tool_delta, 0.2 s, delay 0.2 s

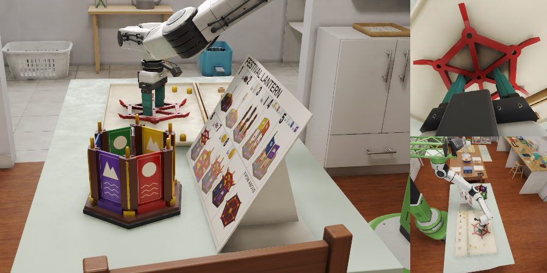R -146 539 1481, 0 100 0, 39 0 92, 67. Base. Camera 557, 1 39 92, 100 -2 0

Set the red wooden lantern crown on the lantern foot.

R497492476500500501460 B500500500
